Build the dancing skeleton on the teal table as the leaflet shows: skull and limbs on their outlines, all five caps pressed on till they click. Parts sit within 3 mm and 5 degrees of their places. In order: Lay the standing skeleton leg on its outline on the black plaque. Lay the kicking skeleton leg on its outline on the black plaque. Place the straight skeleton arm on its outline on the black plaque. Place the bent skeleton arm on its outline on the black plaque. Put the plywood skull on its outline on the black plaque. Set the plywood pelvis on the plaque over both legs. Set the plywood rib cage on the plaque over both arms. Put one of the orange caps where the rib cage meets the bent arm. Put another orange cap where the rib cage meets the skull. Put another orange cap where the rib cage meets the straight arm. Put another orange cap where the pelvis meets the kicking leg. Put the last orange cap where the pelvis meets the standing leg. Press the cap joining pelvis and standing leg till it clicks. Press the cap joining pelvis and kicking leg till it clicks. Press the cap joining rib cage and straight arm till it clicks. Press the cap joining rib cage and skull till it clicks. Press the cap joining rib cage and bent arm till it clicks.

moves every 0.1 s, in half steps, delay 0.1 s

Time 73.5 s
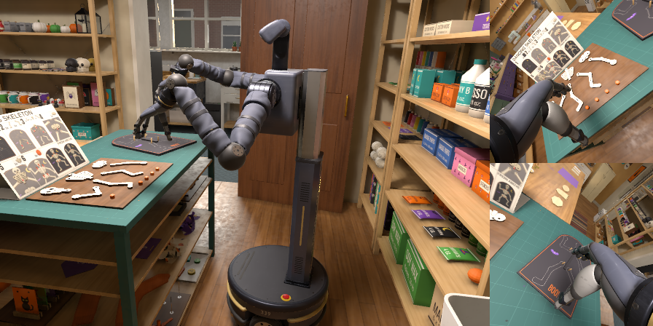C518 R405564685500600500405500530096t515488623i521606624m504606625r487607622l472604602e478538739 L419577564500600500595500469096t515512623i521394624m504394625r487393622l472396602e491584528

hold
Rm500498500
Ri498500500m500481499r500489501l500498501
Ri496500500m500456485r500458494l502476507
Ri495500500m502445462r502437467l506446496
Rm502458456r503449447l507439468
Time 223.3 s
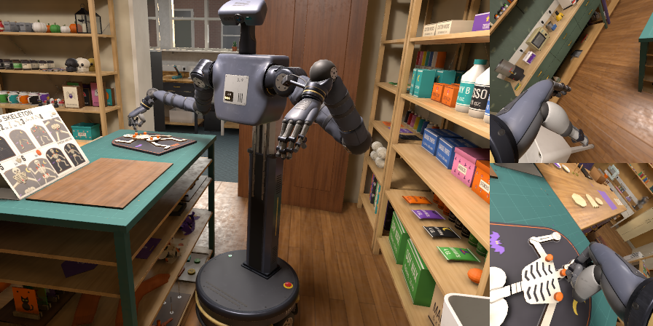C518 R349612734500600500404500471000t521544580i517548625m506544574r490540566l478538560e445574717 L533561476500600500564500577096t515512623i521394624m504394625r487393622l472396602e594568529

R503516504i500499500
R503518504i500501500
hold
R504516504
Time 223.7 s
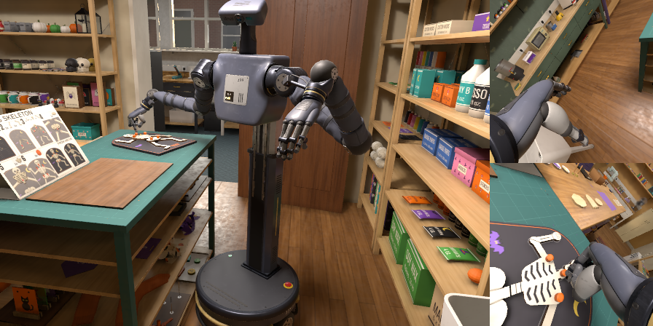C518 R349613734499600500404499470000t521544580i518546624m506544574r490540566l478538560e445574717 L533562475500600500564500577096t515512623i521394624m504394625r487393622l472396602e594568529

Ri500501501
hold
R504514504i499503501
R504508502
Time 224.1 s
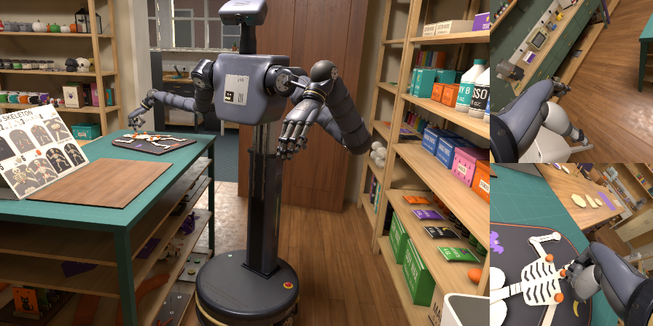C518 R349613734499600500404499470000t521544580i518547624m506544574r490540566l478538560e445574717 L533562475500600500564500577096t515512623i521394624m504394625r487393622l472396602e594568529

R504498497
R504486479i499503501
R502478461i500501500
R503486450i500499500
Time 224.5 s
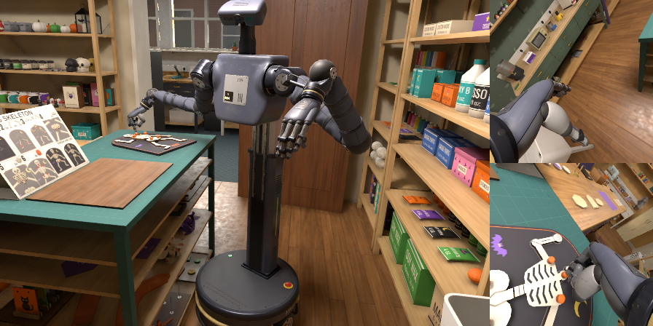C518 R350610729500600500404500471000t521544580i517549625m506544574r490540566l478538560e447575717 L533561476500600500564500577096t515512623i521394624m504394625r487393622l472396602e594568529

R503498450
R502506465
R500508482
R499512493
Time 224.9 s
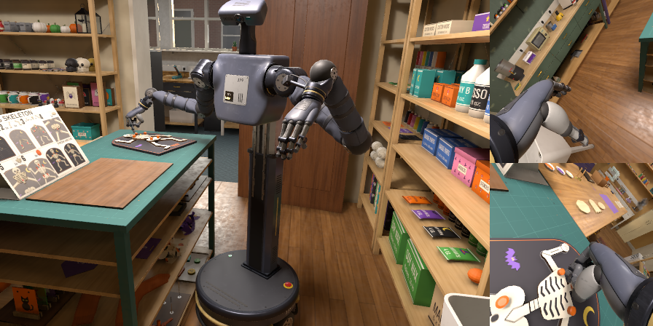C518 R350611722500600500404500471000t521544580i517548625m506544574r490540566l478538560e448577716 L533561476500600500564500577096t515512623i521394624m504394625r487393622l472396602e594568529

R501514498
R502514501
R502512501
R501516503
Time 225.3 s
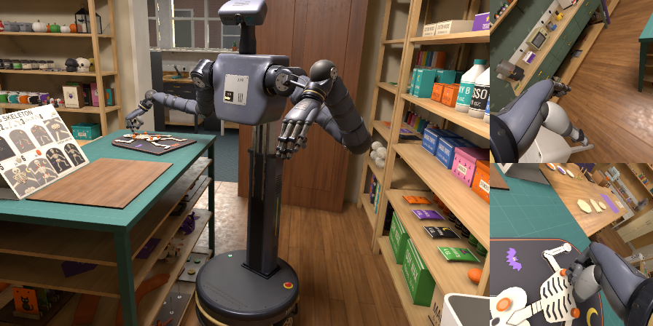C518 R350612721499600500404499471000t521544580i517547624m506544574r490540566l478538560e448577715 L533561475500600500564500577096t515512623i521394624m504394625r487393622l472396602e594568529

R503518504
R503518504
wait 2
R504510502
R504502502
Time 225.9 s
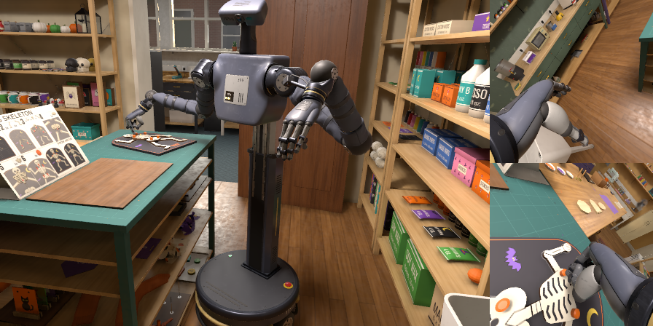C518 R350613721498600500404498471000t521544580i517547624m506544574r490540566l478538560e448578715 L534562475500600500564500577096t515512623i521394624m504394625r487393622l472396602e594568529

R504486502
R509464500
R525440490
R548426480
